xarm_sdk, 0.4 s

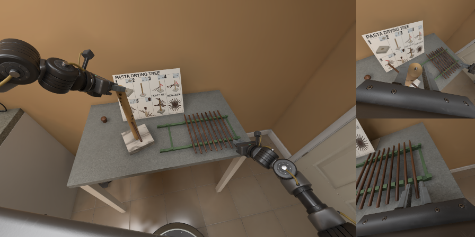R 620 -259 48, 75 30 -60, 33 -94 -6, 21. L 577 318 393, 70 -31 -64, -41 -91 0, 35. Base. Head 8 48. Camera 128 11 745, 66 9 -74, 14 -99 0
right.set_servo_cartesian([620.5, -259.0, 47.6, -174.6, -53.1, 15.0])
right.set_gripper_position(159)
left.set_servo_cartesian([576.8, 318.0, 392.6, 179.9, -49.9, -24.0])
left.set_gripper_position(269)
base.move(0.0, 0.0, 0.0)
head.move(7.9, 48.1)

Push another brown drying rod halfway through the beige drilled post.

right.set_servo_cartesian([625.4, -254.7, 23.6, -174.6, -53.1, 14.5])
left.set_servo_cartesian([576.5, 318.1, 393.2, 179.8, -50.0, -23.9])
left.set_gripper_position(1)
base.move(-0.2, 0.0, 0.0)
